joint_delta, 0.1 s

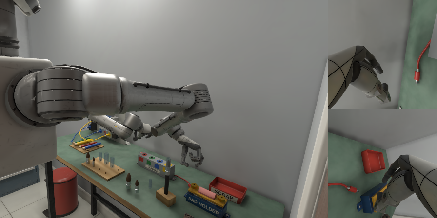R joints 80 38 -104 89 68 -102 116, 649 -279 114, -39 -33 -86, 58 -81 5, 15, tips 16 29 122, 18 73 124, 7 47 80, -11 43 71. L joints 62 33 -85 90 9 -78 50, 744 127 117, 33 60 -73, -90 44 -5, 15, tips 16 -29 122, 18 -73 123, 7 -47 80, -11 -44 71. Torso joints 810. Base. Camera -106 -650 567, 79 58 -22, 60 -79 6

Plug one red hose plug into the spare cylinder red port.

R471477496456489515510501t500501500i500500500m500500500r500500500 L481476487450476526518501t500499500i500500500m500500500r500500500 T499 B500500500
